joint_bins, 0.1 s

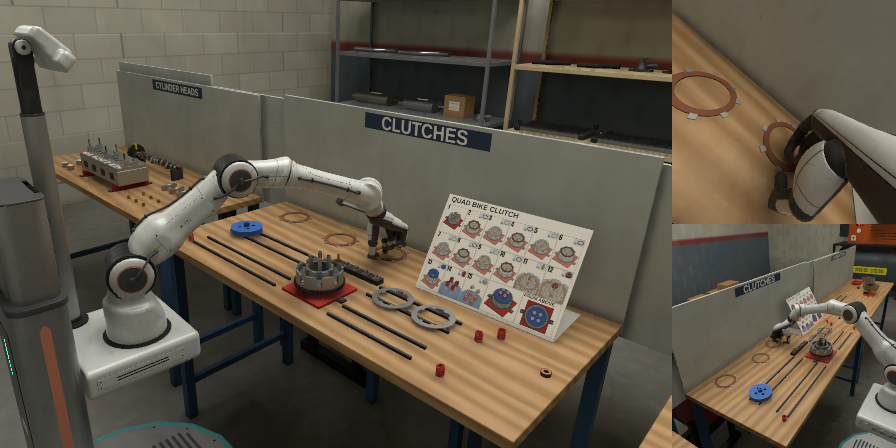R joints 15 46 63 12 46 -53, 844 -135 10, -1 0 -100, 98 18 -1, 18, tips 24 39 155, 24 94 156, 9 62 106, -14 57 93, -31 55 85. Torso joints 389. Base. Camera -361 -1243 755, 62 69 -36, 75 -66 2

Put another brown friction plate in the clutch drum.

128 128 129 130 126 127 33 128 128 128 128 128 128 128 128 128 128 128 128 128 128 128 128 128 128 128
